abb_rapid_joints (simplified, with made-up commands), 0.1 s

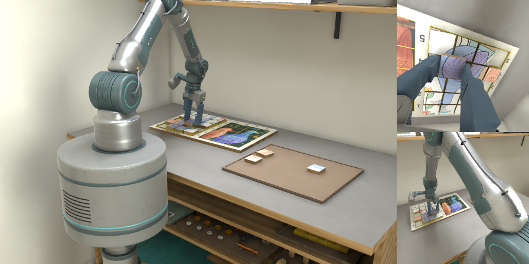R joints -8 44 99 19 36 -4, 596 132 61, 1 20 -98, 7 98 20, 46. Torso joints 211. Base. Camera -933 -969 652, 78 53 -33, 56 -83 0
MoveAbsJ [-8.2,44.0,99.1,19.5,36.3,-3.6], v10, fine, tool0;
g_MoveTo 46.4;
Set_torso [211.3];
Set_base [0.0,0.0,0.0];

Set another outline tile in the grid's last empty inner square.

MoveAbsJ [-10.0,46.0,95.8,19.7,36.9,-1.9], v200, fine, tool0;
g_MoveTo 40.6;
Set_base [0.2,0.1,0.0];
